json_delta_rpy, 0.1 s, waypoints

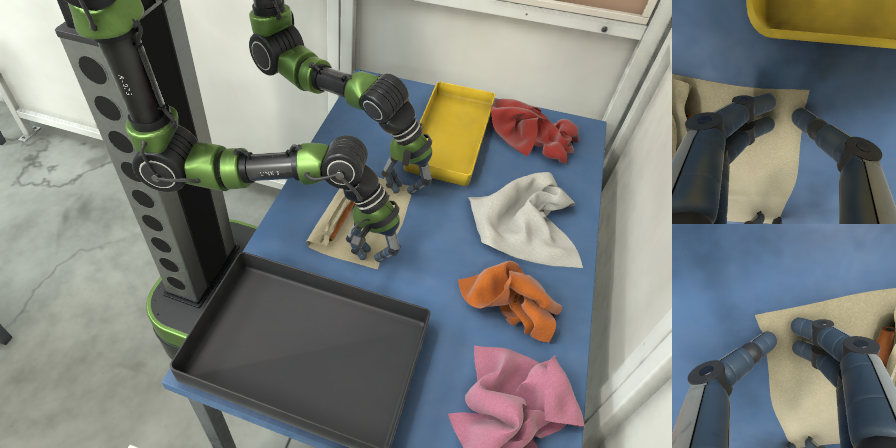R 491 -153 17, -3 0 -100, -100 7 3, 13, tips 0 -15 145, 12 15 147, -12 15 147. L 498 58 17, -3 0 -100, 100 0 -3, 14, tips 0 16 145, 12 -16 146, -12 -16 146. Base. Camera 672 -813 892, -24 61 -75, 93 37 0

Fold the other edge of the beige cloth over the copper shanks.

{"right": {"position": {"x": -5.7, "y": -0.3, "z": -2.6}, "rotation": {"roll": 0.4, "pitch": 1.1, "yaw": -0.4}, "grip": 0.00, "thumb": {"thumb_x": 0.0, "thumb_y": 6.7, "thumb_z": 0.1}, "index": {"index_x": 0.0, "index_y": -8.0, "index_z": -0.5}, "middle": {"middle_x": 0.0, "middle_y": -8.0, "middle_z": -0.5}}, "left": {"position": {"x": -4.8, "y": -0.1, "z": -2.8}, "rotation": {"roll": 0.2, "pitch": 0.8, "yaw": 0.0}, "grip": 0.04, "thumb": {"thumb_x": 0.0, "thumb_y": -4.5, "thumb_z": 0.8}, "index": {"index_x": 0.0, "index_y": 5.8, "index_z": 0.0}, "middle": {"middle_x": 0.0, "middle_y": 5.3, "middle_z": 0.0}}, "base": {"forward": -0.1, "left": -0.1, "turn_left": 0.0}}
